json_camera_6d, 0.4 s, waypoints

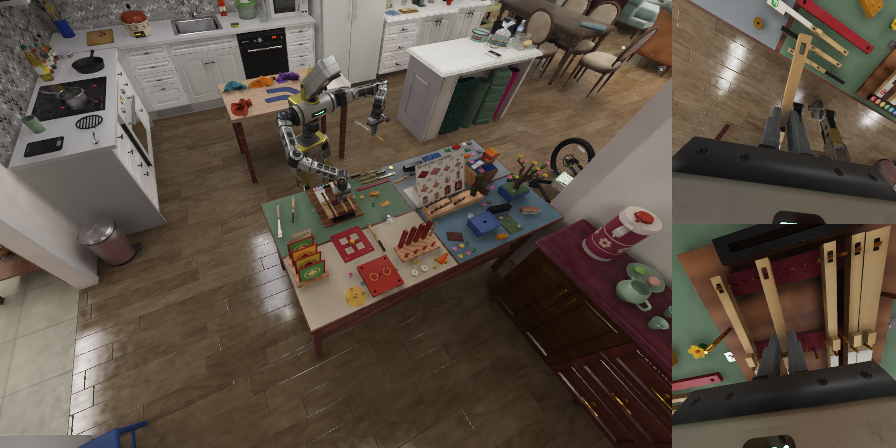R 33 -151 1801, -3 60 80, -91 31 -27, 11. L 251 -608 1868, -2 60 80, -77 50 -39, 11. Base. Camera 1407, 3 -60 -80
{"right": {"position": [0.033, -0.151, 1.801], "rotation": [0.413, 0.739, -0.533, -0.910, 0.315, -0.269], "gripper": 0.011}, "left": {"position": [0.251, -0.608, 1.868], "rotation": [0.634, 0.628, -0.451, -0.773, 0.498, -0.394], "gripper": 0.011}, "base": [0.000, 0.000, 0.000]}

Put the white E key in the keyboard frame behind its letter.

{"right": {"position": [0.033, -0.146, 1.808], "rotation": [0.413, 0.739, -0.533, -0.910, 0.315, -0.269], "gripper": 0.000}, "left": {"position": [0.251, -0.608, 1.868], "rotation": [0.638, 0.625, -0.450, -0.769, 0.501, -0.396], "gripper": 0.000}, "base": [0.000, 0.000, 0.000]}
